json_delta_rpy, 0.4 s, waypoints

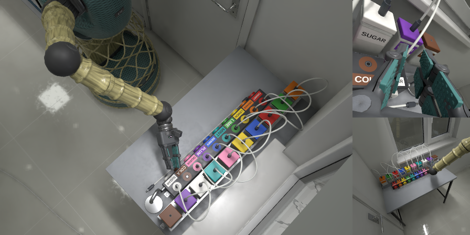R 895 -376 173, 77 -56 -30, -43 -81 39, 22. Base. Camera 1115 -548 1630, -23 22 -95, 74 67 -2

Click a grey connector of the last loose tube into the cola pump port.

{"arm": {"position": {"x": -15.5, "y": -27.5, "z": -20.0}, "rotation": {"roll": 0.9, "pitch": 23.7, "yaw": 10.6}}, "base": {"forward": -0.5, "left": 0.0, "turn_left": 0.0}}
